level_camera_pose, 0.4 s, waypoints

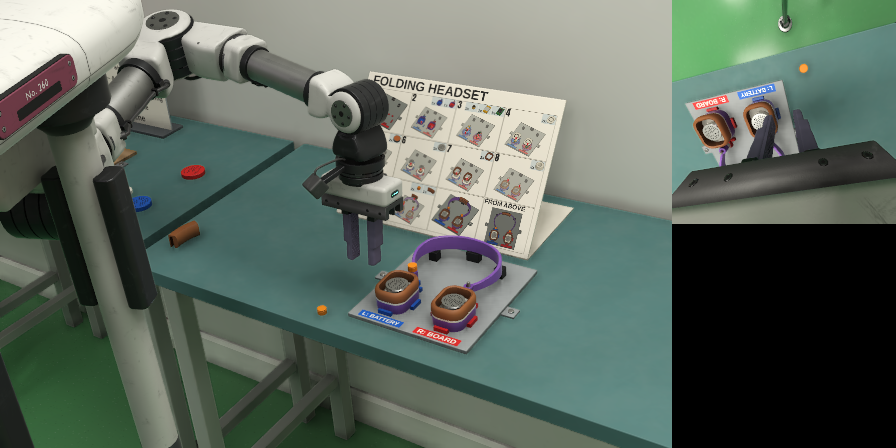R -35 723 1179, -6 100 -8, -81 0 58, 27. Base. Camera 1546, -5 49 87, 99 10 0
R491681545494600492419500558027 B500500500

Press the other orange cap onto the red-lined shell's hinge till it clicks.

R474690540500600499419500559027
